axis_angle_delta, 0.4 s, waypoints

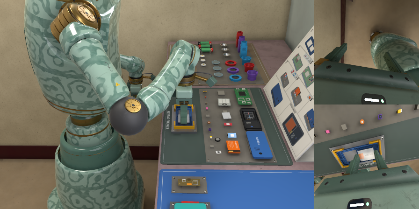R 386 -213 834, -1 0 -100, -1 -100 0, 43. L 169 309 570, -1 -1 -100, 1 -100 1, 110. Base. Camera 366 -1147 1433, -6 86 -51, 100 5 -4

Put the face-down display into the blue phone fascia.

right position: 0.0 -0.1 -0.8; rotation: -0.36 -0.22 -0.90 0.1; gripper: 3.9
left position: 0.0 0.0 0.0
base: 0.0 0.0 0.0
